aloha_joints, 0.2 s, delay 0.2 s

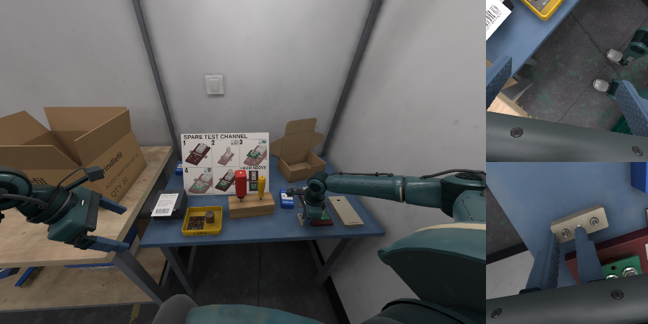R joints 59 69 -89 95 76 -64 -36, 399 -402 829, -1 0 -100, 90 -43 -1, 18. L joints 44 49 -34 114 -97 93 -28, 432 182 1042, 9 -44 -89, -98 -22 0, 110. Torso joints 469. Camera 112 -29 1412, 76 -27 -59, -33 -94 0
[0.761, 0.852, -0.586, 1.992, -1.698, 1.627, -0.488, 1.00, 1.021, 1.210, -1.547, 1.652, 1.324, -1.113, -0.627, 0.17, 0.469]

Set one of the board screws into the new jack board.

[0.761, 0.852, -0.586, 1.992, -1.698, 1.627, -0.488, 1.00, 1.014, 1.203, -1.549, 1.642, 1.321, -1.105, -0.628, 0.00, 0.469]
